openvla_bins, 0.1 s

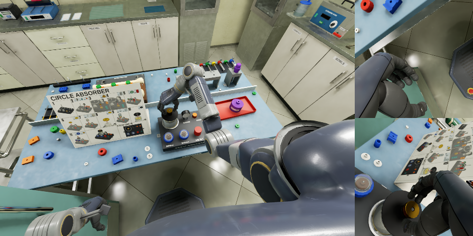R -42 -38 717, 0 55 83, -97 21 -14, 36, tips 15 21 124, 24 72 125, 6 73 125, -9 40 66, -21 39 60. L -279 382 520, 15 86 49, 28 44 -85, 40, tips 15 -19 124, 21 -74 125, 4 -74 126, -12 -75 122, -27 -77 109. Base. Head -18 56. Camera 738, 0 -55 -83

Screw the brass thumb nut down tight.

128 128 128 128 117 111 80 128 130 128 128 126 128 128 126 128 128 128 128 128 128 128 128 128 128 128 128 128 107 128 128 128 128 128 128 128 128 128 128 128 128 128 128 128 128 128 128 128 128
